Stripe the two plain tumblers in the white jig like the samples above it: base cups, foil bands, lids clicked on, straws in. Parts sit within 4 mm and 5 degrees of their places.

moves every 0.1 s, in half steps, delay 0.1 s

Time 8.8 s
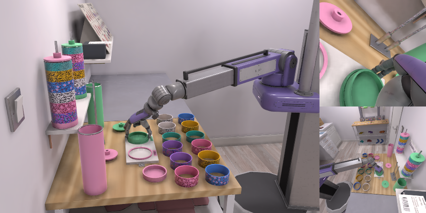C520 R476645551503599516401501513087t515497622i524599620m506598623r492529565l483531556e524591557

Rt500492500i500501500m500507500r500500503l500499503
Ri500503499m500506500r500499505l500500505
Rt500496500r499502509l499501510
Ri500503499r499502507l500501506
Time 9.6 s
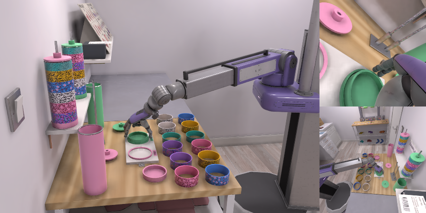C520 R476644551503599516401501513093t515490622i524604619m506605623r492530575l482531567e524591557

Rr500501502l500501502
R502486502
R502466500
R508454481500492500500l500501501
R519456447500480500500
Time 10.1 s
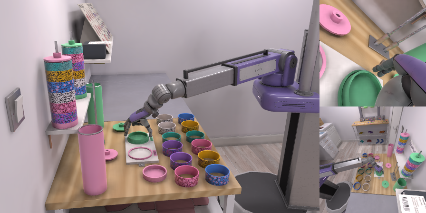C520 R476642551503599516401501513093t515490622i524604619m506605623r492531578l482532570e524589557

R527466416500470500500
R532480402500464500500
R535490395500460500500
R537492395500460502500
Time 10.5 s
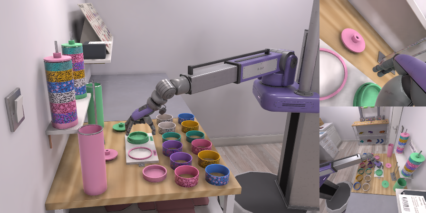C520 R481635536500599517400501494093t515490622i524604619m506605623r492532578l482532570e529583548

R537494397500460502500
R535494395498460500500
R535494395498460500500
R535492395498462502500
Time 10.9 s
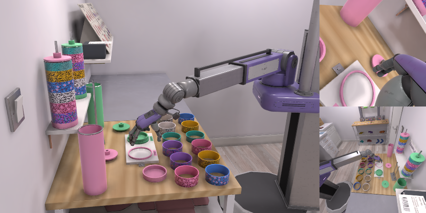C520 R487635517495598517405501469093t515490622i524604619m506605623r492532578l482532570e535583535

R535492397498462502500
R533494398498462500500
R530494410500466500500
R524494432500474500500
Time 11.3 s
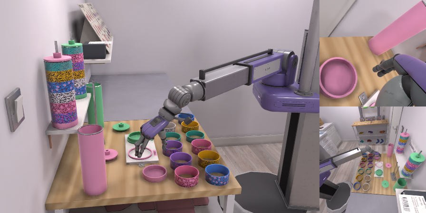C520 R494634495490598515417500445093t515490622i524604619m506605623r492532578l482532570e538582522

R516496457498482500500
R507498483
hold
hold
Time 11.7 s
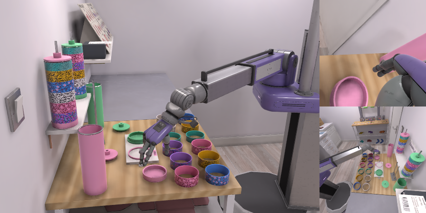C520 R498633482488598513427500432093t515490622i524604619m506605623r492532578l482532570e539582516

R498514502
R498530500
R498548500
R498556500
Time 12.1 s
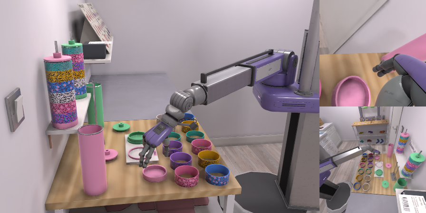C520 R498635482488599513427500431093t515490622i524604619m506605623r492532578l482532570e539584516

R500552502
R500538500
R502520502
hold
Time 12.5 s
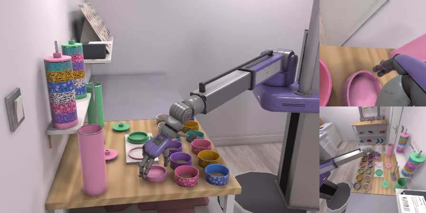C520 R497647482488599513427500431093t515490622i524604619m506605623r492532578l482532570e538594515

hold
Rt500502500i500499501m500498500
Rt500505500i500495502m500494500
Rt500508500i500492502m500491500
Rt500510500i500491503m500494500
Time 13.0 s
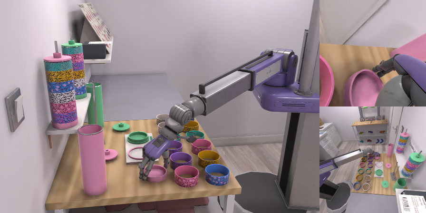C520 R497648482488599512427500432093t515492622i524602620m506603623r492532578l482532570e538595515

Rt500504500i500497501m500495500
Rt500503501i500501500
Rt500512501i499496501m500493501r500499496l501499498
Rt500522501i499492502m500489501l502499496
Rt501524500i499490502m500488500r500499496
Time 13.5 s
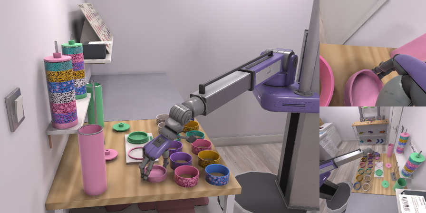C520 R497648482488599512427500432085t515497622i524598621m506597623r492531577l482532569e538594515

Rt501525499i500489502m500486499r500499496l502500496
Rr500499496l502499496
Rm500487500r500499496l501499496
Ri499490502r500499496l501499496
hold
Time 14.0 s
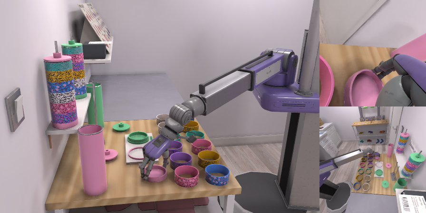C520 R497648482488599512427500432083t516498622i524597621m506596623r492530572l484530562e538594515

R502486500r500499496l500500497
R502466500
R497448512500506502500r500499496l500500498
R487440531500518500500r500500496l500501498
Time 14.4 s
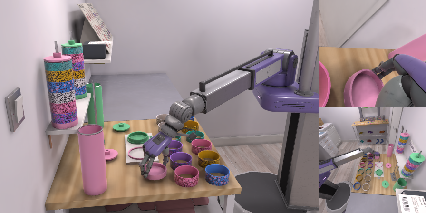C520 R497644481488599512427500432084t516499622i524598621m506596623r492529568l483530559e538592515

R480450548500528500500
R475468558500536500500
R473486564500540500500t500524500r500500497
R471492564500540500500
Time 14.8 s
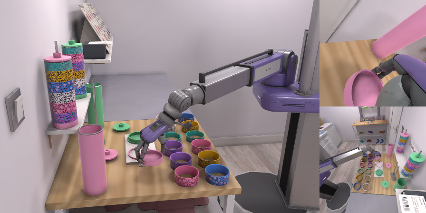C520 R493636491491599514414500448084t516499622i524598621m506596623r492529565l483531557e538584519

R471492564502540500500
R472492566502540500500
R472492566500540500500
R472492566500540500500
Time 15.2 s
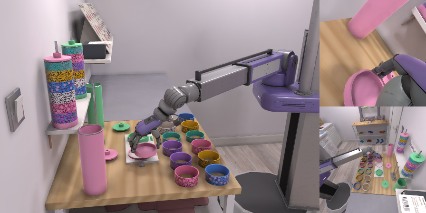C520 R487635504496599516403500474084t515498622i524597621m506596623r492528564l483531556e534583524

R473490562502538500500
R475492554502534500500
R483494539500526500500
R494496520
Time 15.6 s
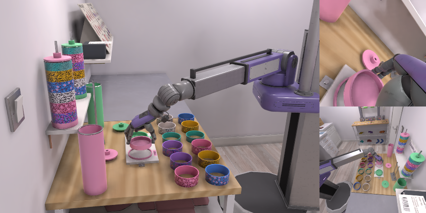C520 R482634516500599517400500500084t515498622i524597621m506596623r492528564l483531556e529582528

hold
hold
hold
R500512500
R500528500
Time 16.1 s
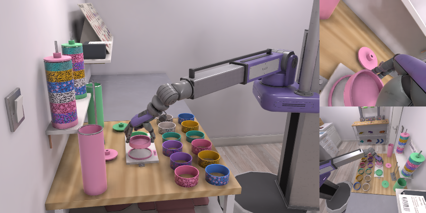C520 R481634517501599517400500503084t515498622i524597621m506596623r492528564l483531556e528582529

R502540500
R502540500
R502534500
R502524500t501518500i499492502m500490500
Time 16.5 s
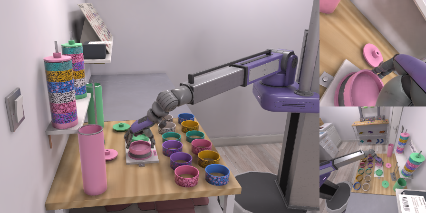C520 R481641517501599517400500503084t515498622i524597621m506596623r492528564l483531556e528588528

R502512502t500506500i500497500m500497500r500500499
Rt500499500i500501500m500501500r500500501
Rr499500500
Rt500499500i500501500m500501500r500500499
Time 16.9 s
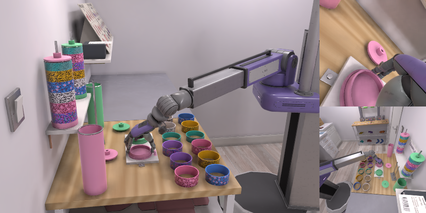C520 R481645517501599517400500503086t515497622i524598621m506597623r492528564l483531557e528592528

Ri500501500m500501500r500500499
Rt500498500i500503499m500503500
Rt500494500i500504499m500507500r500500503l500500503
Rr500499505l500500505
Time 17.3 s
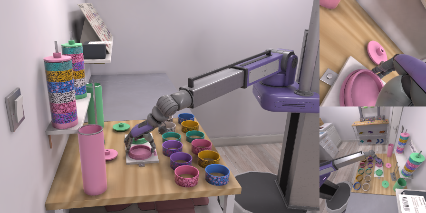C520 R481645517501599517400500503088t515496622i524599620m506598623r492528564l483531557e528592528

Rr499501508l500501510
Rl500500506
Rr499501504
Rr500501503l500500505
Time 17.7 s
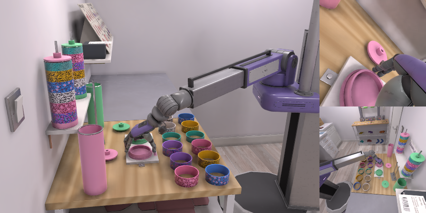C520 R481645517501599517400500503093t515490622i524603619m506605623r492529572l483531564e528592528

Rr500501503
hold
Rr500501502l500501502
R502488500l500501502
R502472500
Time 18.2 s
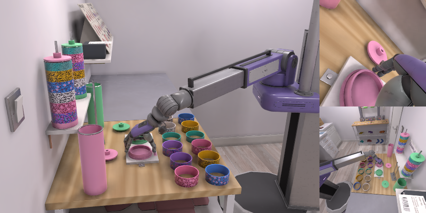C520 R481645517501599517400500503093t515490622i524603619m506605623r492530577l482531569e528592528

R502460502
R502454502l500501501
R500462502
R502480502
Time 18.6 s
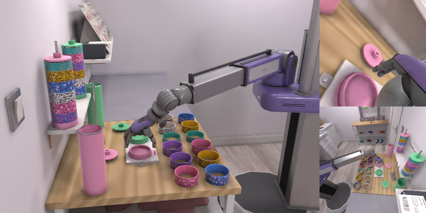C520 R481639517501599517400500503093t515490622i524603619m506605623r492531578l482532570e528586528

hold
hold
hold
B501502501
B503510504
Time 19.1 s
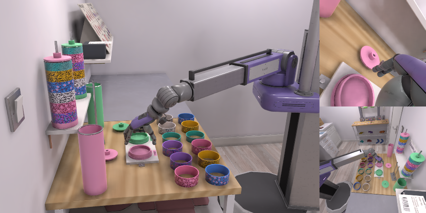C520 R481636517501599517400500503093t515490622i524603619m506605623r492531578l482532570e528584528

R500498500 B505521509
B508533515
B510543519
B513551523
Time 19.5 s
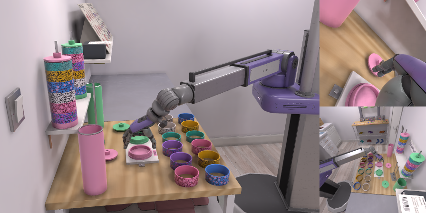C520 R482636505500599517400500500093t515490622i524603619m506605623r492531578l482532570e528584517

B514557526
B515562528
B515566529
B516567530
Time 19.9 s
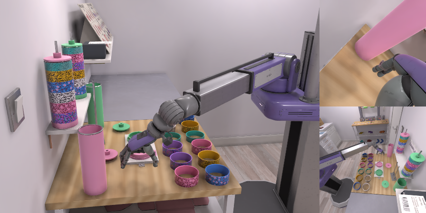C520 R483636474499599517400500494093t515490622i524603619m506605623r492531578l482532570e529584484

B516566530
B515563529
B514558526
B512551523
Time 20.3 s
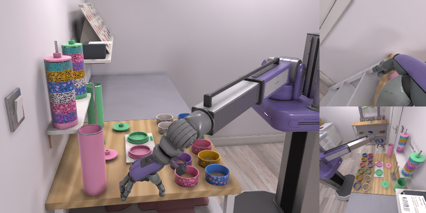C520 R490636426498599517401500485093t515490622i524603619m506605623r492531578l482532570e534584445

B510543519
B508531514
B506521510
B503510505
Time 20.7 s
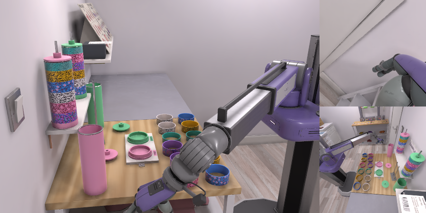C520 R496636400497599517402500479093t515490622i524603619m506605623r492531578l482532570e540584420

hold
hold
hold
hold
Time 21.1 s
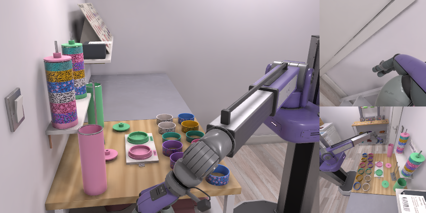C520 R498636394497599516402500478093t515490622i524603619m506605623r492531578l482532570e540584417

hold
hold
R491486514t500501500i500499500m500499500
R478470526500502500500t500503500i500499500
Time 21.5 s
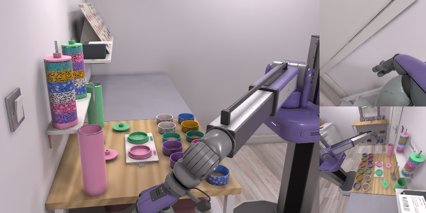C520 R498636394497599516402500478093t515490622i524603619m506605623r492531578l482532570e540584416

R461452544500504500500t500507502i500497501m500497501r500500499l501500500
R451440555500506500500t500501500i500501500m500499500r499500500
R444434563500506500500t500501500
R441430566500508500500t500508501i500498501m500496501r500500498l500500499
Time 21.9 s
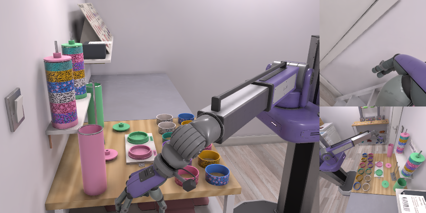C520 R489626403497599517402500481093t515494623i524602620m506603623r491531578l482532570e534577423

R441428566500508500500t500499499i500499500m500499500r500501500l500500501
R441428566499506502500t500501500m500499500
R441430566499506502500t500508500i500495501m500495500r500499498l501500499
R441430566502506501500t500499499i500499500m500501499r500499500l501500501
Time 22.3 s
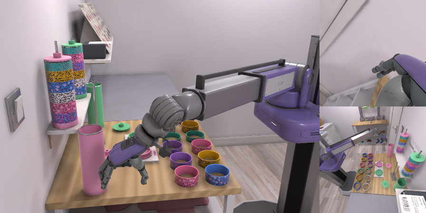C520 R477612416498599516401500485091t515496623i524601620m506601623r491532578l482532570e524565433

R443432567502508501500t500497499m500501499
R441434573500508500500r500500501
R441438577499508502500
R443444580499508502500
